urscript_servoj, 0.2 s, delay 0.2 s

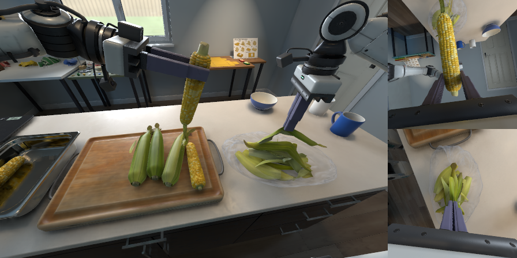R joints 98 67 -75 102 98 -115 -27, 411 -380 180, -3 -4 -100, 90 -44 -1, 2. L joints 117 33 -105 92 -1 42 108, 450 -95 356, -10 -96 -27, 99 -10 0, 43. Torso joints 391. Base. Head -12 41. Camera 153 -17 453, 74 -16 -66, -21 -98 0
servoj([1.7150, 1.1749, -1.3052, 1.7814, 1.7024, -1.9992, -0.4787]) # right
rq_move(251) # right
servoj([2.0446, 0.5707, -1.8306, 1.6088, -0.0109, 0.7280, 1.8794]) # left
rq_move(170) # left
set_torso([0.391])
set_base([0.000, 0.000, 0.0000])
set_head([-0.2078, 0.7165])

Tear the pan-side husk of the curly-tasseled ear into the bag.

servoj([1.7145, 1.0981, -1.5589, 1.8240, 1.5768, -1.9248, -0.3801]) # right
rq_move(175) # right
servoj([1.9634, 0.6003, -1.7648, 1.6410, 0.0875, 0.6648, 1.7800]) # left
rq_move(248) # left
set_base([0.000, 0.000, -0.0001])
set_head([-0.2095, 0.7155])
